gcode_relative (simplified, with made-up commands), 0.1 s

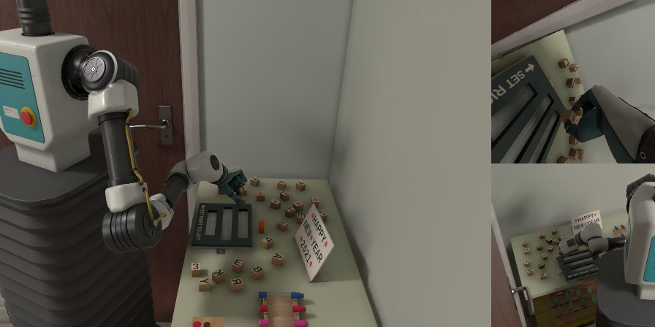R 318 -357 884, 26 -51 -82, 89 45 0, 7, tips 15 33 124, 15 63 125, 6 45 63, -10 43 56, -22 42 50. Base. Camera -671 -852 1583, 80 39 -46, 45 -89 2

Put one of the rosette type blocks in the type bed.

G91 G1 X0.6 Y-1.9 Z-0.2 A0.0 B0.0 C0.0 S0.0
